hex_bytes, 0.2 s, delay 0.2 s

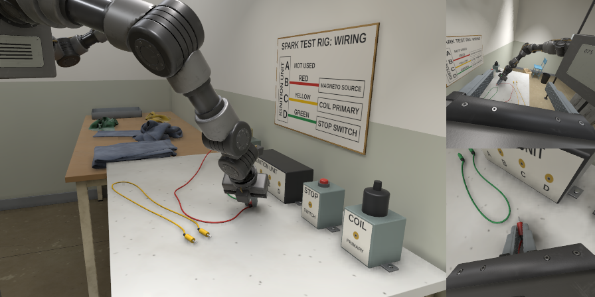R 77 367 851, 20 77 61, 95 0 -31, 10. L -329 -111 1292, 41 9 -91, -91 5 -41, 110. Base. Camera 383, 0 25 97, 100 0 0

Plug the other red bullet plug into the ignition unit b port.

9277C97207AC7FD863FFF800800800800800800000800800800
